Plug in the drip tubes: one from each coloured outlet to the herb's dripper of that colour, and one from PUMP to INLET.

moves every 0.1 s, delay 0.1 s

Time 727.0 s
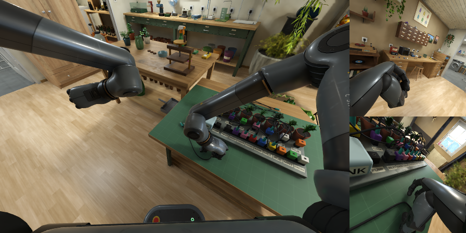C548 R544636313499600500598501482028t517516608i527577609m506544575r487540567e577525305 L417570336437555555572514568000t513449600i524458601m506455566r487458558e415499280 E499547

R496499499 Lt500513507i501487508m500501504r500501504
R495497499 Lt501509504i501492504m500501506r500502506
R494493499 Lt501501500i500499499m500499500r500500499
R494488499 Lt503488493i499511492m500499498r500499498
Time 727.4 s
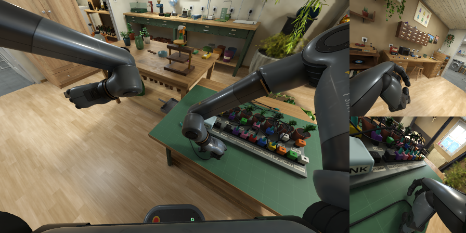C548 R542634312499600500598501482028t517516608i527577609m506544575r487540567e576525305 L417570336437555555572514568000t514460607i525446608m506456570r487459562e415499280 E499547

R494481500 Lt506478485i499520484
R495474500 Lt507476482i499521482m500500498r500500498
R497467499 Lt506484489i499515488m500500497r500499497
R499461499 Lt500513508i501487510
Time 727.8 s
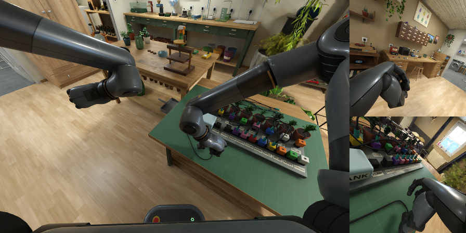C548 R540623312499600500598501482028t517516608i527577609m506544575r487540567e578519301 L417570336437555555572514568000t514447599i524460598m506455566r487458558e416499280 E499547

R499466500 Lt500514509m500501502r500501502
R500483500 Lt500513507i501487508m500501506r500502506
Lt501508504i501492504m500501507r500502507
Lt501501500i500500499m500500499r500499499
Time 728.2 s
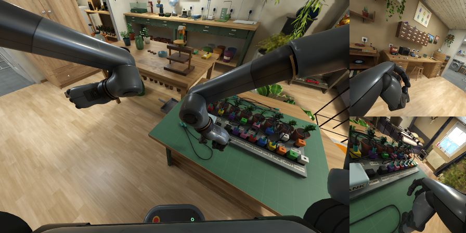C548 R540614312499600500598501482028t517516608i527577609m506544575r487540567e581515298 L417570336437555555572514568000t513460607i525446609m506457571r487460563e415499280 E499547

Lt503488493i499512492m500500497r500499498
R500500499 Lt506478485i499520484r500500497
R501499499 Lt506478483i499519483m500500497r500499497
R508493501e506493493 Lt505486490i499512490m500500497r500499497
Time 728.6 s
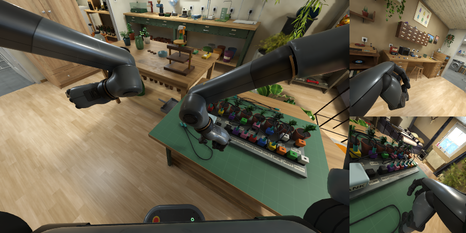C548 R540614312499600500598501482028t517516608i527577609m506544575r487540567e581515298 L417570336437555555572514568000t513448599i524459599m506456567r487459559e415499280 E499547

R517485503 Lt500513508i501487510m500499498
R527478504 Lt500514509i501486511m500500502r500501503
R533474504 Lt500513507m500500506r500502505
R535473504 Lt501508503i501493503m500501507r500501506
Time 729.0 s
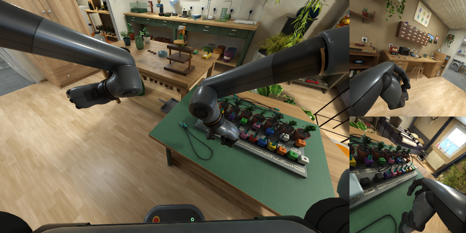C548 R551606313499600500598501482028t517516608i527577609m506544575r487540567e592511288 L417571336437555555572514568000t513458606i524448608m506456568r487459561e416499280 E499547

R536474505 Lt501501500i500499499m500500502r500500501
R537476505 Lt503488493i499511492m500500499
R538478505 Lt506478486i499519485m500500497r500500498
R540480506e525507466 Lt507476482i499521481m500500497r500500497
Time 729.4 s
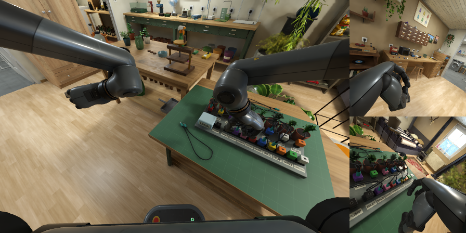C548 R567595315499600500598501482028t517516608i527577609m506544575r487540567e607512272 L417571336437555555572514568000t513454603i524452605m506456570r487459562e416499280 E499547

R540483506 Lt506483489i499515488m500500497
R534486505 Lt500513508i501487510m500500497r500499497
R526490504 Lm500501501r500500501
R514495503 Lt500513507i501487508m500501504r500501504
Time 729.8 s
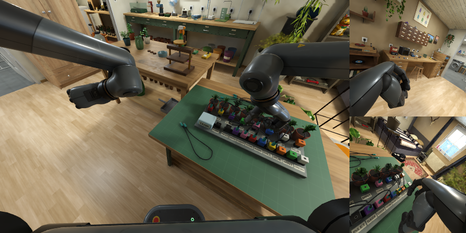C548 R582589317499600500598501482028t517516608i527577609m506544575r487540567e615517260 L417570336437555555572514568000t513452603i524454605m506456567r487459559e415499280 E499547

Lt500509504m500500506r500501506
Lt501501500i500500499m500499499r500499499
Lt503488493i499512492m500500498r500499498
Lt506477484i498521483m500500497
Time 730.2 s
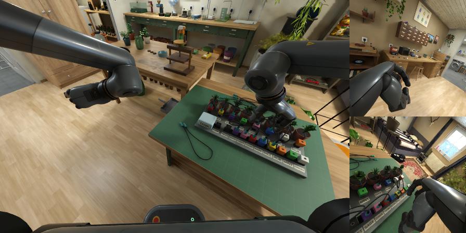C548 R583588318500600500598500482028t517516608i527577609m506544575r487540567e615517260 L417571336437555555572514568000t514457605i524450607m506456569r487459561e416499280 E499547

Lt507476482i499521481m500500497r500499498 B500500493
Lt506484489i499514489m500500497r500499497 B500500481
R501500499 Lt500514508i501486510m500500498r500500498 B500500466
L502499500m500501503r500501503 B500500453
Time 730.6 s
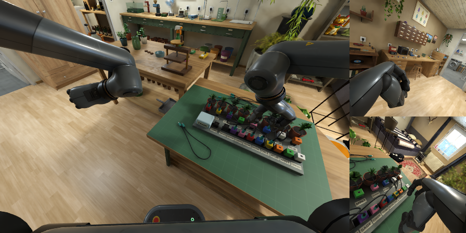C548 R584588318500600500598500482028t517516608i527577609m506544575r487540567e616517260 L417571336438555555572514568000t513449600i524459601m506456566r487458558e416499280 E499547

Li501487508m500501505r500502505 B500500442
L502499500t501507503i501493503m500500506r500501505 B500500435
R501500499 L501500501t501500500i500500499m500500497r500499498 B500500429
Lt503488493i499511492m500500497r500500497 B500500425
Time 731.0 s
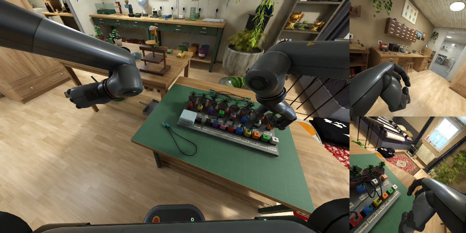C548 R584588317500600500598500482028t517516608i527577609m506544575r487540567e614517263 L417570336437555555572514568000t513460606i525447608m506456571r487460563e414499278 E499547

Lt506479486i499519485m500500497r500500497 B500500424
Lt506478484i499519484m500500497r500499497 B500500426
Lt505486490i499513490r500499497 B500500430
Lt500513508i501487510m500500497 B500500437
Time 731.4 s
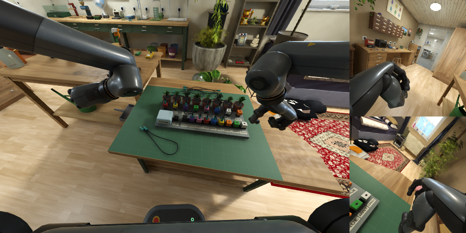C548 R584588317500600500598500482028t517516608i527577609m506544575r487540567e616518259 L417570336437555555572514568000t513447599i524460599m506456566r487458558e416499280 E499547

L499500499i501486510m500500502r500500502 B500500445
Lt500513507m500500505r500501505 B500500456
R499499501 Lt501507503i501493503m500500507r500501506 B500500469
Li500499500m500500501r500500501 B500500483
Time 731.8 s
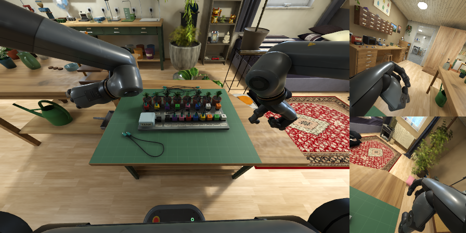C548 R584588318499600500598500482028t517516608i527577609m506544575r487540567e615518259 L417570336437555555572514568000t513460607i525447608m506456570r487459562e415499280 E499547

R498500501 L497500499t503488494i499511493m500500499
Lt506479486i499520485m500500497
Lt506476482i498521481m500500497r500500497
Lt505484489i499514488m500500497
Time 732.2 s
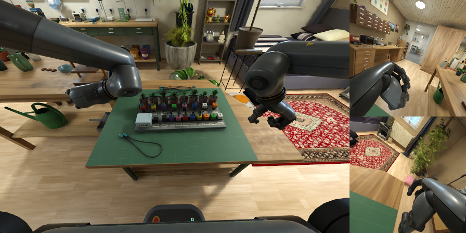C548 R583588318500600500598500482028t517516608i527577609m506544575r487540567e616517260 L417571336437555555572514568000t513448600i524460599m506456568r487459560e416499280 E499547

L501500500t500513508i501487510m500500497r500499497
Li501485511m500501502r500500502
Lt500513507m500501505r500501505
Lm500500506r500501506
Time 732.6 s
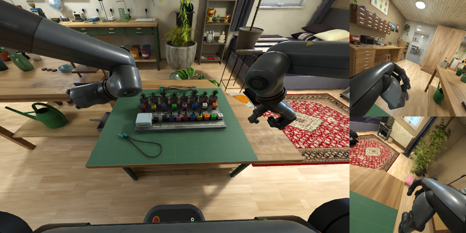C548 R583588318500600500598500482028t517516608i527577609m506544575r487540567e615517260 L417571336437555555572514568000t512454605i524451607m506457567r487458560e415499280 E499547

Lt501499499i500502498m500499501r500500501
Lt504485490i499514489m500499498
L501500500499501499500t505484490i499515489m500500498r500500498
L503502501496504498500t503496497i500503497m500500501r500500501
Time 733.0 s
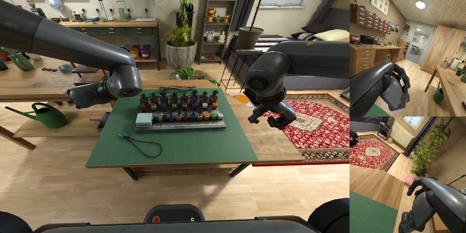C548 R583588318500600500598500482028t517516608i527577609m506544575r487540567e615517260 L417571336438556555573514567000t513454603i524453604m506456569r487459562e415499280 E499547

L505504501492507497500t500511503i501488504m500500505r500501504
L507506501489510495500t498518505i502482505m500500505r500501505
L509507502488511494500t499516504m500500504
L509507502488512494500t502509502
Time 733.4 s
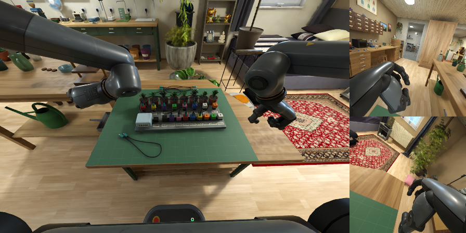C548 R583588318500600500598500482028t517516608i527577609m506544575r487540567e615517260 L420573337449568553582518555006t512469607i525437609m506456574r487460567e413499278 E499547

L508507501488513494500i500499501
L508507500489513494500t503500500i500501500
L508507500489513494500t502499500
L509508500489514495500
